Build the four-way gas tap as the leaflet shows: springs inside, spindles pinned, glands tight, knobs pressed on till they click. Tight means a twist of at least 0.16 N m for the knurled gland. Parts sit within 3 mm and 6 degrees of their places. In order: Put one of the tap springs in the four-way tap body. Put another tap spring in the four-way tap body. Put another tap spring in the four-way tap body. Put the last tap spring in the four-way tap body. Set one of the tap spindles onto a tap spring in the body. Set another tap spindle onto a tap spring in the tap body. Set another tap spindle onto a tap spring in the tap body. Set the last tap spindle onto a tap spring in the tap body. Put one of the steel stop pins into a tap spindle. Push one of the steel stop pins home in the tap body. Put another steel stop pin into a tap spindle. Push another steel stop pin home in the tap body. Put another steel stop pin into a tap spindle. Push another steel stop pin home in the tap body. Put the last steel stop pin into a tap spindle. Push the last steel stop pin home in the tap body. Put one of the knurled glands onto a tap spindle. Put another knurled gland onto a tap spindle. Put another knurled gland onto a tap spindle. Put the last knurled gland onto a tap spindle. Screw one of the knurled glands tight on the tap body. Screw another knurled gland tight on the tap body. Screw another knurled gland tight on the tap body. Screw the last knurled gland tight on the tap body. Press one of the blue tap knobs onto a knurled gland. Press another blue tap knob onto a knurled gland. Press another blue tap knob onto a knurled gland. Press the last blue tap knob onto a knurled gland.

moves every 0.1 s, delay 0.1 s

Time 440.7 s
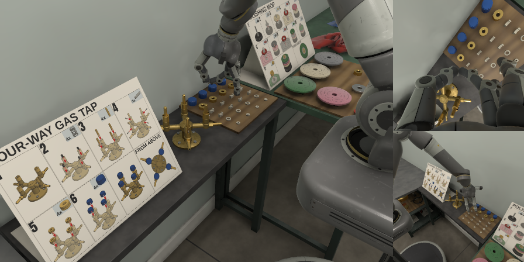C537 R514643510475594523597526500000t500488676i530594676m500510678r470595676e552510425

R489505496492495503500
R485506494489493504500t500506498m500488495r500499500
R484507494488492504500
R484507495488492504500
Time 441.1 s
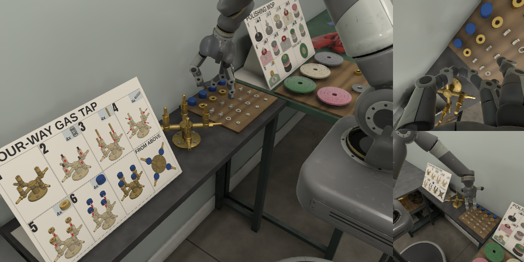C537 R508645508469595506595531505000t500488676i530594676m500510678r470594676e552514433

R484507494488493505500
R484508495488493505500
R483508495488493505500
R484508495489493505500
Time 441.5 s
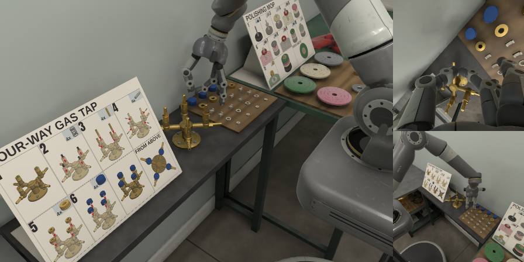C537 R501649505463592485592538509000t500487676i530594676m500510678r470594676e551522443

R486508493490493504500
R488509490492495504500
R491509489494497503500
R494507490496498502500
